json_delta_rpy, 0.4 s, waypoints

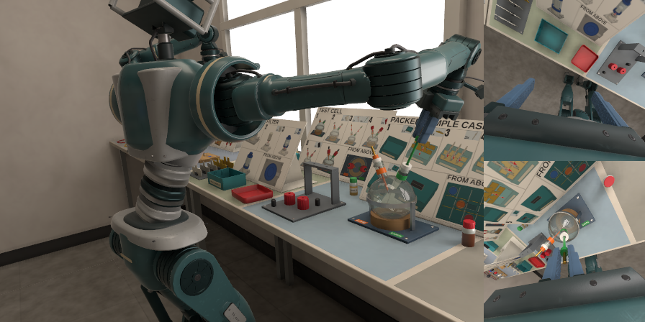R 445 -438 261, 6 41 -91, -56 -74 -37, 15. L 359 258 380, 0 0 -100, 7 -100 0, 110. Base. Camera -470 -842 448, 63 74 -23, 75 -66 -9

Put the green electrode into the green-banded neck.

{"right": {"position": {"x": 3.8, "y": 25.8, "z": -54.6}, "rotation": {"roll": 0.3, "pitch": -0.4, "yaw": 0.0}, "grip": 0.00}, "left": {"position": {"x": 0.0, "y": 0.0, "z": -0.4}}, "base": {"forward": -0.1, "left": -0.1, "turn_left": 0.0}}
